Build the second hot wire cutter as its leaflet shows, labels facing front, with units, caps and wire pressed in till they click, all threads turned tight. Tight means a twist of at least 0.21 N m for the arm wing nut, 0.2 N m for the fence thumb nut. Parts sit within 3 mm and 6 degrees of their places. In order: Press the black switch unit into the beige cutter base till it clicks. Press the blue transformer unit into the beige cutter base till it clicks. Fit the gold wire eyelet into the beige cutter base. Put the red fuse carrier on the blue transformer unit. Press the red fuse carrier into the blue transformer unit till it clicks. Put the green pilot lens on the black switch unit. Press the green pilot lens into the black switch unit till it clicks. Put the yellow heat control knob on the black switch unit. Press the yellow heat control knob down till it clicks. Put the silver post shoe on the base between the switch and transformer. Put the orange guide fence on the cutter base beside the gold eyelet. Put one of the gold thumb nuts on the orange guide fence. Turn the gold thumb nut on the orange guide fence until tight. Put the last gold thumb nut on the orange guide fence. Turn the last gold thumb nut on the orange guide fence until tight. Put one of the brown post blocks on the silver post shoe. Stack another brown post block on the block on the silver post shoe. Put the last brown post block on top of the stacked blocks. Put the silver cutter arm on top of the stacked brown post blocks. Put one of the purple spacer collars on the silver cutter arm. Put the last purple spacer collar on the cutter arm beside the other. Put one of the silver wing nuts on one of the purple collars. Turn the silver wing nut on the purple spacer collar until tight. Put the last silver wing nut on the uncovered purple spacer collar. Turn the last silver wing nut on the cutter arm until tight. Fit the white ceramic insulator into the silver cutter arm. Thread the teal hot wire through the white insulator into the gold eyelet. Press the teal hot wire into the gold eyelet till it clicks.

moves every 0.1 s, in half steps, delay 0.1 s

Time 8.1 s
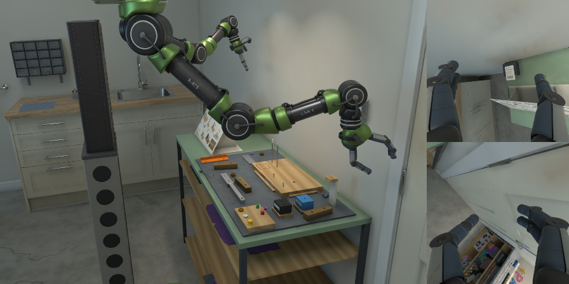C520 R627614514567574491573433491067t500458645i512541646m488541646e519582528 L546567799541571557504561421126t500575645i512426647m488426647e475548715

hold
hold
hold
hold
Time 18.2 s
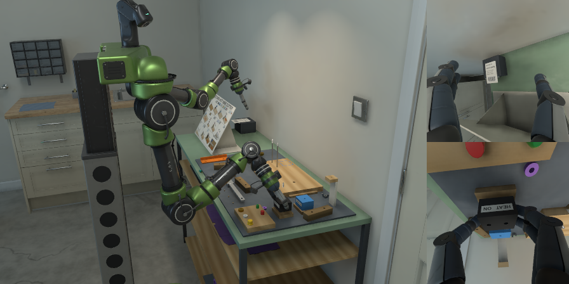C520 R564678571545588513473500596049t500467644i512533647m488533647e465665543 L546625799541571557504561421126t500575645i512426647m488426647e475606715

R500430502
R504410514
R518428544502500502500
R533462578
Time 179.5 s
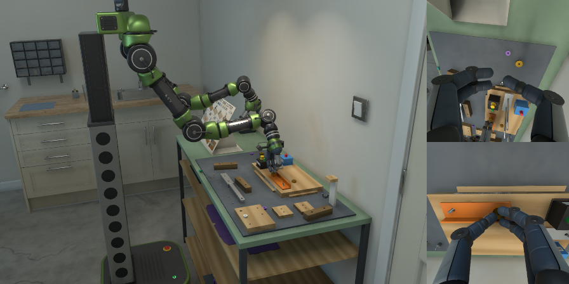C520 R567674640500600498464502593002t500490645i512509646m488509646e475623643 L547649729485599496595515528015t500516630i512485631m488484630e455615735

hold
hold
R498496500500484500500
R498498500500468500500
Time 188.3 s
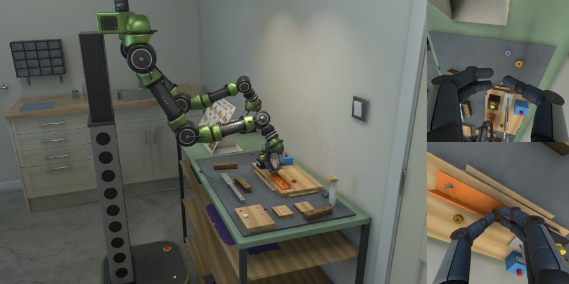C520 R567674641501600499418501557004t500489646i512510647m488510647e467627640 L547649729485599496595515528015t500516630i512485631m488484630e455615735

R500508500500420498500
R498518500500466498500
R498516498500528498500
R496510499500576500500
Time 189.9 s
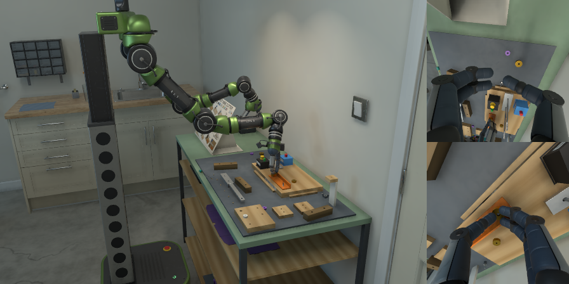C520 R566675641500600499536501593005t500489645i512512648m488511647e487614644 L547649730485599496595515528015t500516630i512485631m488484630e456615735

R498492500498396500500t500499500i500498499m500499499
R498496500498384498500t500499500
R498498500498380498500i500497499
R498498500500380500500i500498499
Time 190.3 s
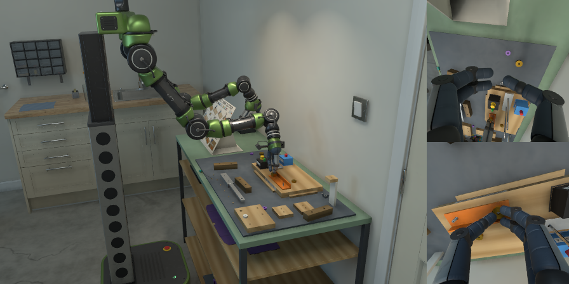C520 R566674641500600499477501597005t500489645i512512647m488510647e478620644 L547649730485599496595515528015t500516630i512485631m488484630e455615735

R500498500500380500500
R500498502500380498500
R498498502500380498500
R498498502499388496500
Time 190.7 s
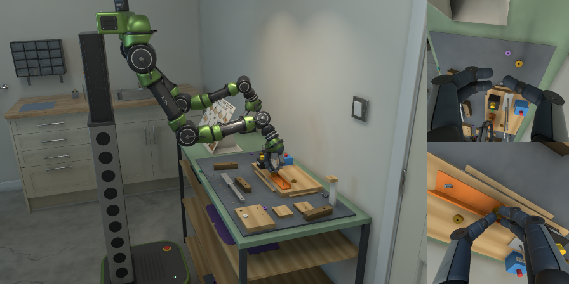C520 R567674641500600499418501557004t500489645i512510647m488510647e467627640 L547649729485599496595515528015t500516630i512485631m488484630e455615735

R500508500499422496500
R498518500500466498500
R498518498502526500500
R496510501502576500500
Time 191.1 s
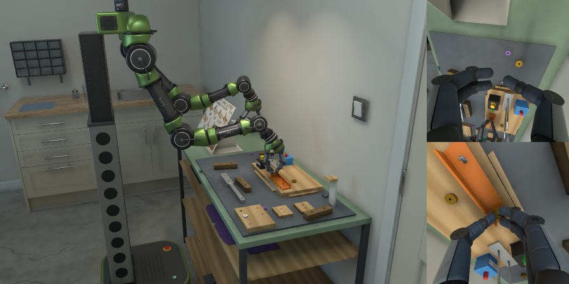C520 R567676641502600499402502520004t500489645i512510646m488510646e462629637 L547649729485599496595515528015t500516630i512485631m488484630e455615735

R496510501500608500500
R498508498500620500500
R498508498500622500500i500503502
R496508499498622500500m500502502
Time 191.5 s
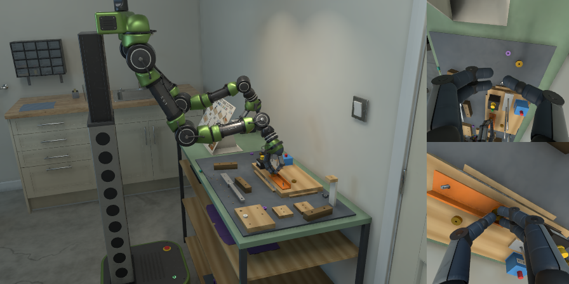C520 R566676641501600500430501572003t500488645i512508645m488509645e467627640 L547649730485599496595515528015t500516630i512485631m488484630e456615735

R496508499498624500500i500504502
R495508497498624500500t500501500
R493508497498624502500i500505503
R493506497498616502500i500506503m500503503
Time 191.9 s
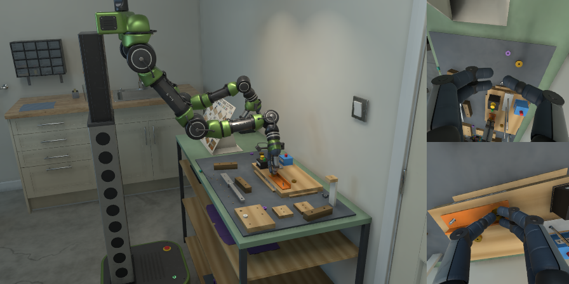C520 R566676641501600500495500600003t500488646i512508645m488509646e478620644 L547649730485599496595515528015t500516630i512485631m488484630e456615735

R492496497498582502500
R492488497498544502500t500502500i500507503
R494486499t500501500m500503502
Ri500503501
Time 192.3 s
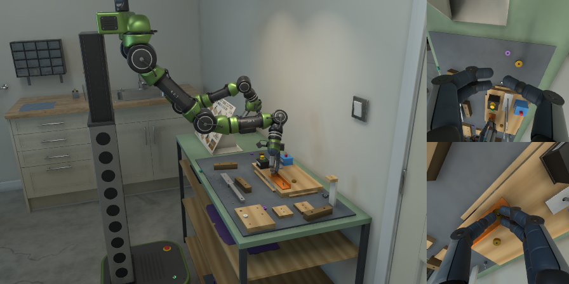C520 R566675641500600499539501592005t500489646i512512648m488511648e487614644 L547649730485599496595515528015t500516630i512485631m488484630e456615735

R496492501498502500500i500498499m500500499
Ri500497498m500499498
Rm500498498
R498498500500494500500i500498499
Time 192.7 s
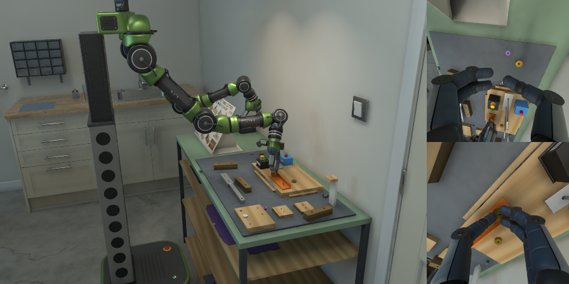C520 R566674641500600498540502592005t500490646i512512647m488511647e487614644 L547649729485599496595515528015t500516630i512485631m488484630e455615735

R500500498500460500500
R500500498500422500500
R498500500498394500500
R498496500498384500500
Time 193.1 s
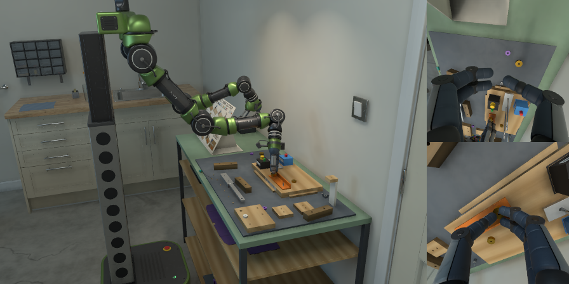C520 R566674640500600499513501599004t500490646i512510647m488510646e484616644 L547649729485599496595515528015t500516630i512485631m488484630e455615735

R498498500498380500500
R500498500500380500500
R500498500500380498500
R500498502500380498500
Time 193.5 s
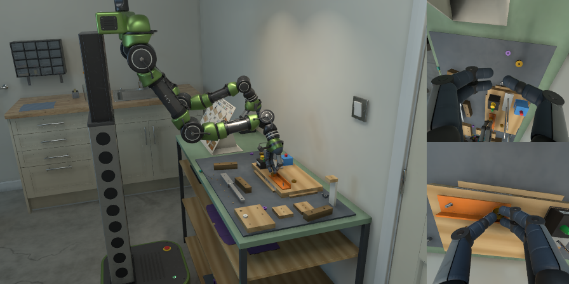C520 R566674641500600499444501583004t500490646i512510647m488510646e473624642 L547649730485599496595515528015t500516630i512485631m488484630e455615735

R498498502500380498500
R498500502502388498500
R498508500502420498500
R498518500502466498500
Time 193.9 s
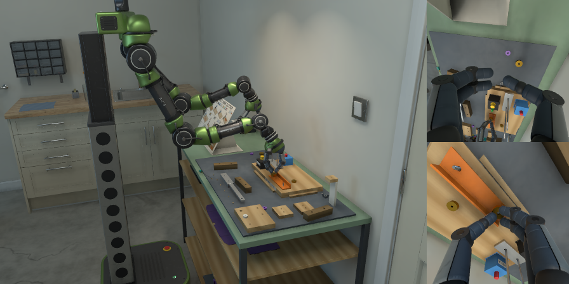C520 R567675641501600499404501528004t500490646i512510647m488510646e464628638 L547649729485599496595515528015t500516630i512485631m488484630e455615735

R498516500500526498500
R496512501500576500500
R498510500500608500500
R498510498500620500500m500501501
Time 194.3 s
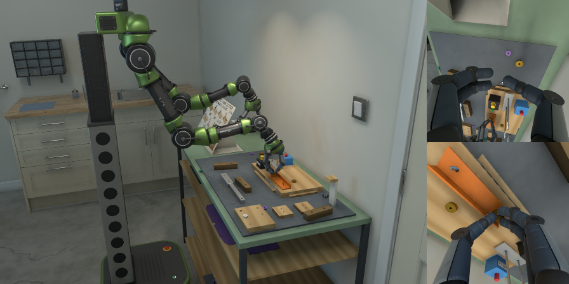C520 R566676641501600499410501543003t500489646i512509646m488509646e464628638 L547649730485599496595515528015t500516630i512485631m488484630e456615735

R498510498500622500500
R498510498498624500500i500502502m500501502
R496510499498624500500
R496510499496624501500t500500499i500503502
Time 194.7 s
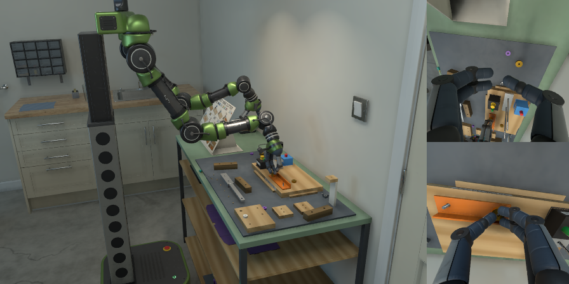C520 R566676641500600500460501592003t500489646i512508646m488509646e472624642 L547649730485599496595515528015t500516630i512485631m488484630e456615735

R495510497498624500500m500502502
R495508497496616501500i500504502
R495498495496584503500m500503502
R493488495496538503500i500505503m500504503
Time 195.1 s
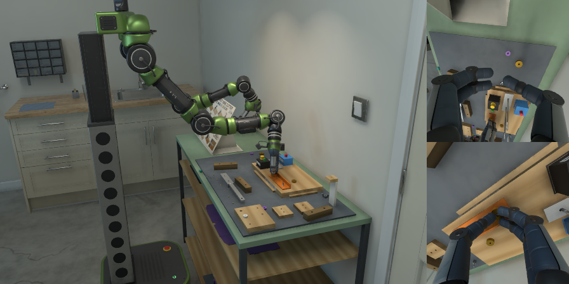C520 R566676641500600499529501596003t500488645i512508646m488508646e485616644 L547649730485599496595515528015t500516630i512485631m488484630e456615735

R495488497498476502500t500501500i500505502
R498490498500426500500
R498492500500394500500i500499499m500500499
R496494501500384498500m500498498
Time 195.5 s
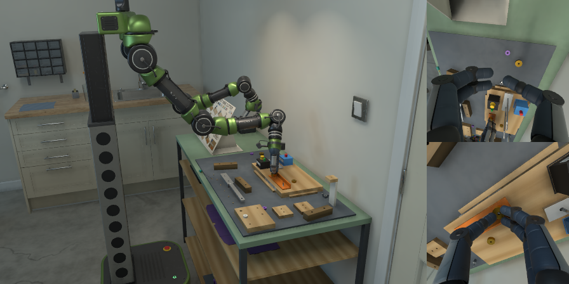C520 R566675640499600499513501599006t500489645i512513648m488512649e484616644 L547649729485599496595515528015t500516630i512485631m488484630e455615735

R498496500498380498500i500498499
R498498500498380498500
R500498500498380498500
R500498502500380498500
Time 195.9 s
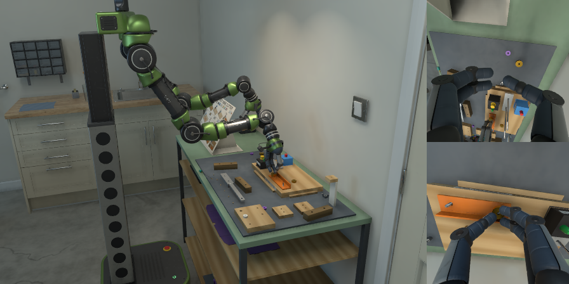C520 R566674641500600499444501583004t500489645i512511647m488510647e472624642 L547649730485599496595515528015t500516630i512485631m488484630e455615735

R498498502500380500500
R498500502500388498500
R498508500500422498500
R498518500502466498500
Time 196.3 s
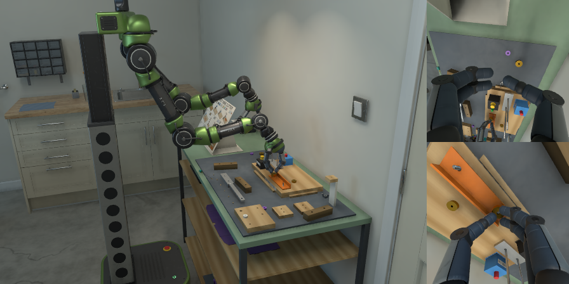C520 R567674641501600499404501528004t500489645i512511647m488510647e464628638 L547649729485599496595515528015t500516630i512485631m488484630e455615735

R498516498502526500500
R496512501502576500500i500499500
R498510500500608500500
R498510498500620500500
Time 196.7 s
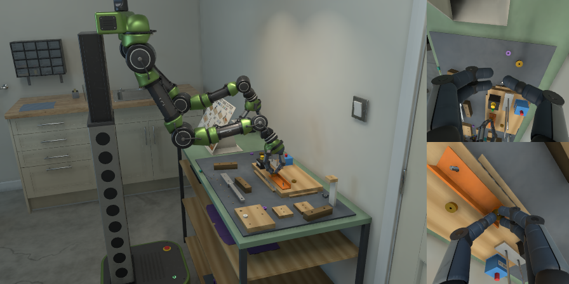C520 R566676641501600500410501543004t500489645i512509646m488510646e464628638 L547649730485599496595515528015t500516630i512485631m488484630e456615735

R498510498498622500500
R498510498498624500500i500502501
R498510498498624500500m500501501
R496510499498624500500i500503502
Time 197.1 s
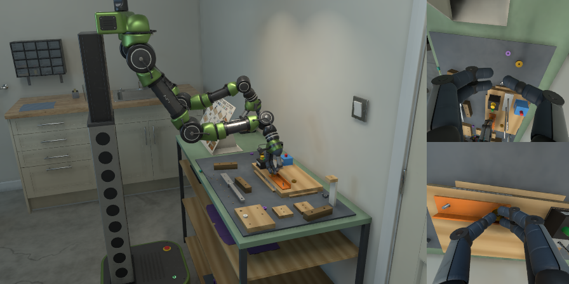C520 R566676641500600499460501592003t500488645i512508646m488509646e472624642 L547649730485599496595515528015t500516630i512485631m488484630e456615735

R495508497498624500500t500501500m500501502
R495506497496616501500i500504502
R495498497496582503500
R495488497496538503500i500505502m500502502
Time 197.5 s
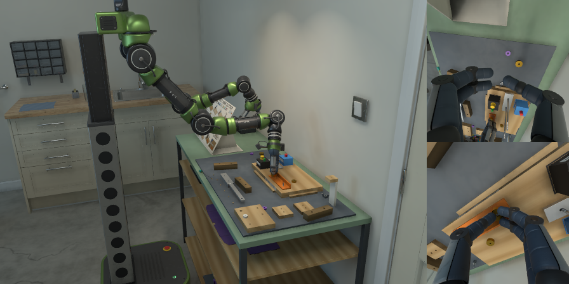C520 R566676641500600499529501596003t500488646i512508646m488509646e485616644 L547649730485599496595515528015t500516630i512485631m488484630e456615735

R495488497498476502500m500502502
R497488496498428500500i500502501
R496492499500394500500i500499500m500500499
R496494501500384498500i500498499m500499499
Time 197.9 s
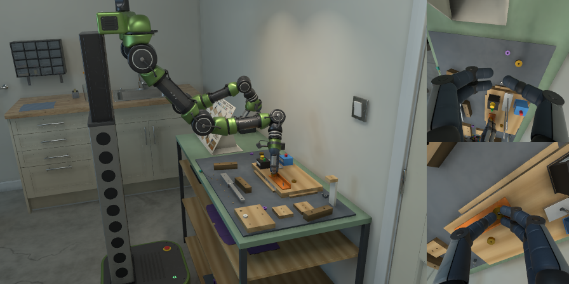C520 R566675640499600499513501599006t500489645i512512648m488511648e484616644 L547649729485599496595515528015t500516630i512485631m488484630e455615735

R498496502498380498500
R498498502498380498500
R500500502498380500500
R500500500500380500500
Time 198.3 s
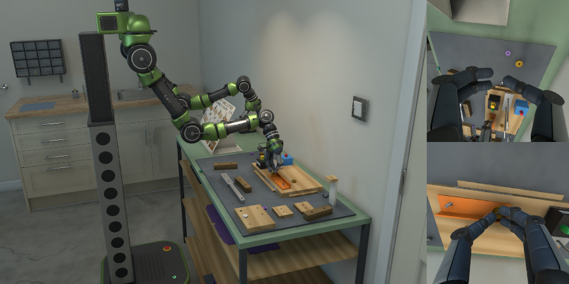C520 R566674641500600498444501583004t500489645i512510647m488510647e472624642 L547649730485599496595515528015t500516630i512485631m488484630e455615735

R500498500500380498500
R498498500502388498500
R498508500502420498500
R498518500502466498500
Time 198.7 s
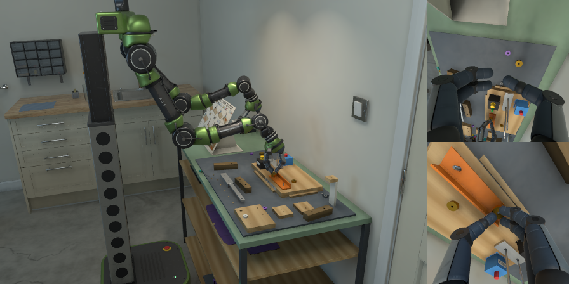C520 R567674641501600499404501528004t500489645i512510647m488510647e464628638 L547649729485599496595515528015t500516630i512485631m488484630e455615735

R498518500500526498500
R496512501500576500500
R496510501500608500500
R498510498500620500500
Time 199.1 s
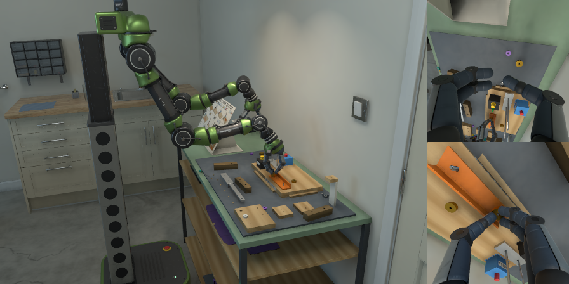C520 R566676641501600499410501543004t500488646i512509646m488509646e464628638 L547649730485599496595515528015t500516630i512485631m488484630e456615735

R498510498498624500500
R496510499498624500500i500502501
R496508499498624500500i500502502
R495508497498624500500
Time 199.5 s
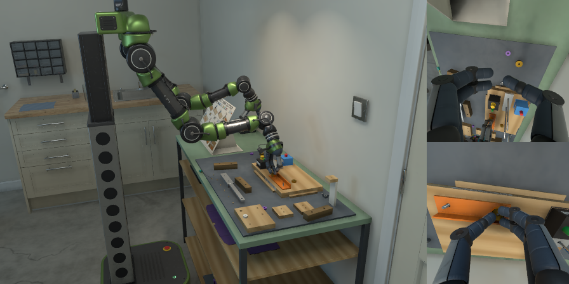C520 R566676641501600499461501592004t500488646i512509646m488509646e472624642 L547649730485599496595515528015t500516630i512485631m488484630e456615735

R495508497498624500500i500503502m500502502
R493506497496616503500
R493498497496582503500t500502499i500504502
R493488497498544502500
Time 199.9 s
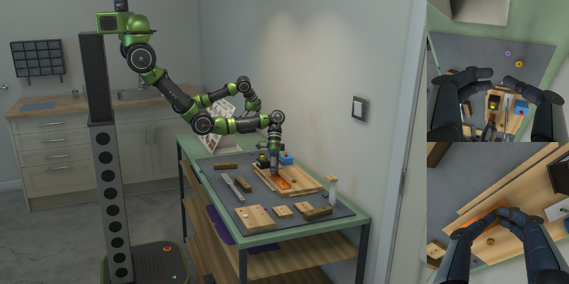C520 R566676641500600499529501596004t500488646i512508646m488509646e485616644 L547649730485599496595515528015t500516630i512485631m488484630e456615735

R493486497i500504502m500502502
Ri500502501
R496492499498502500500t500499500i500499499m500499499
R496496501
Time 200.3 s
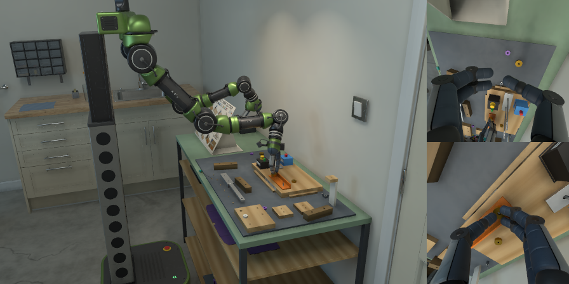C520 R566674640499600499540501592005t500490645i512512648m488512648e487614644 L547649729485599496595515528015t500516630i512485631m488484630e455615735

hold
R498498502500494500500
R500498500500460500500
R498498500500422500500
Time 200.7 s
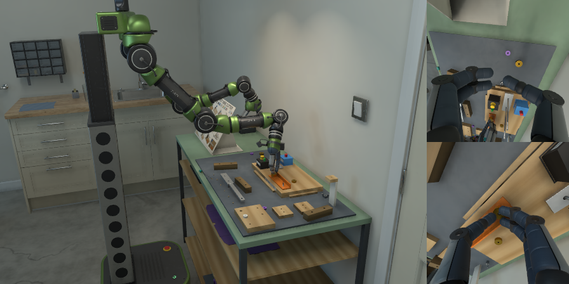C520 R566674640499600498538502592004t500489645i512510647m488510647e488613644 L547649730485599496595515528015t500516630i512485631m488484630e455615735

R498498500500394500500
R498498500500382498500
R498498500500380498500
R498498502500380498500
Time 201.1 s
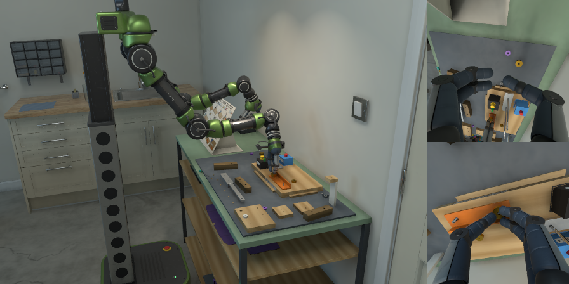C520 R566674640500600499477501597004t500489645i512510647m488510647e479620644 L547649730485599496595515528015t500516630i512485631m488484630e455615735

R500498502498380498500
R500498502500380498500
R498498502500380498500
R498498500500386498500
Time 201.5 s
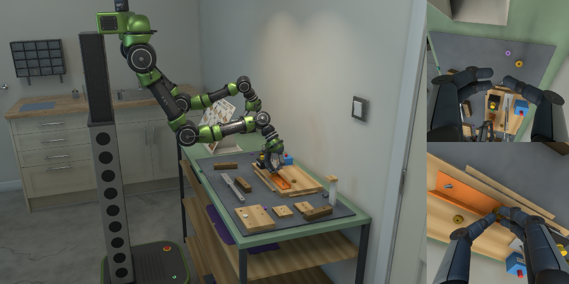C520 R567674641500600499418501558004t500489645i512510647m488510647e467627640 L547649730485599496595515528015t500516630i512485631m488484630e455615735

R498508500500420498500
R498518500502466498500
R498518500502528500500
R496510501500576500500
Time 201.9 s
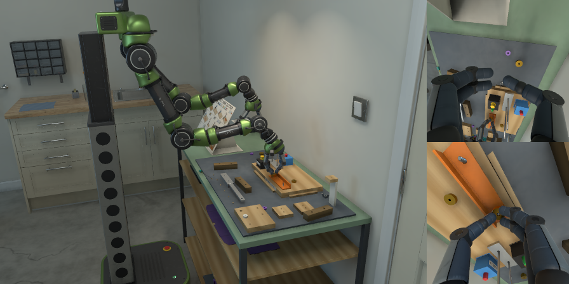C520 R567676641502600499402502520004t500489645i512510646m488510646e463629637 L547649729485599496595515528015t500516630i512485631m488484630e455615735

R496510501500608500500
R498508498500620500500t500501500
R498508498500622500500
R498508498498622500500i500502502m500502502
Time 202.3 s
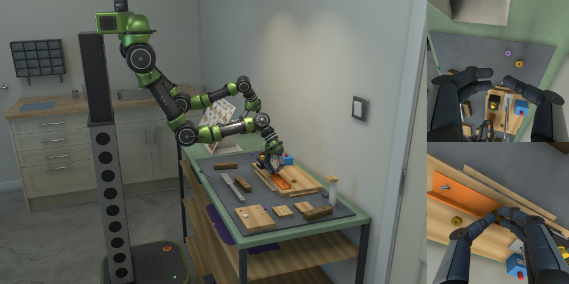C520 R566676641501600500431501572004t500488645i512509645m488509646e467627640 L547649730485599496595515528015t500516630i512485631m488484630e456615735

R496508499496624501500t500502500
R496508499496624501500i500503502
R495508497498624500500
R493506497498616500500i500504502
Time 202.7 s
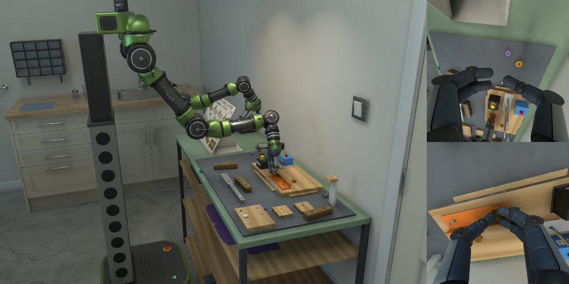C520 R566676641500600499496501600004t500488646i512508646m488509646e479620644 L547649730485599496595515528015t500516630i512485631m488484630e456615735

R493496497498584502500t500503499m500503502
R493488497496538503500i500505502
R496486499498476502500
R498488498498426500500t500501500i500502501
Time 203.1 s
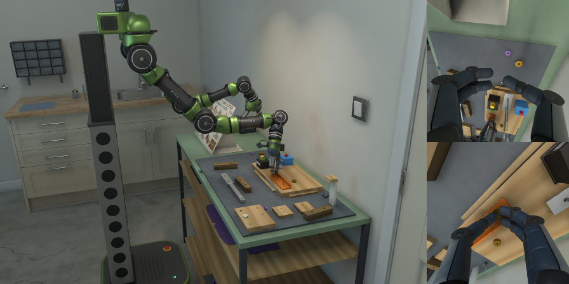C520 R566675641499600499537502593004t500490645i512511647m488511647e487614644 L547649730485599496595515528015t500516630i512485631m488484630e455615735

R496492501500394500500t500499500i500499499m500499499
R498496500498384500500i500498499
R498498500498380500500
R500498500500380498500
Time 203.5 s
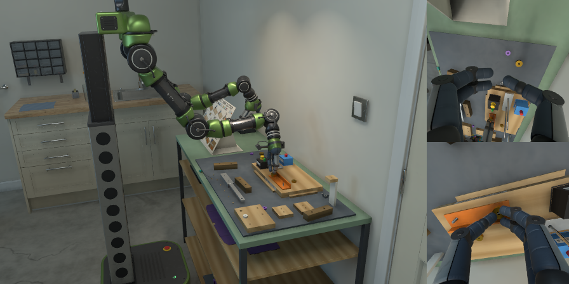C520 R566674641500600499477501597004t500490645i512511647m488510647e478620644 L547649730485599496595515528015t500516630i512485631m488484630e455615735

R500498500500380498500i500499500
R498498502500380498500
R498498502500380498500
R498500502500388498500
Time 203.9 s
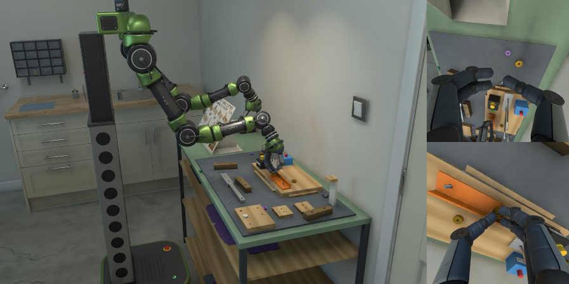C520 R567674641500600499418501558004t500489645i512510647m488510647e467627640 L547649729485599496595515528015t500516630i512485631m488484630e455615735

R500508500500422498500
R498518500502466498500
R498516498502526500500
R496510501502576500500
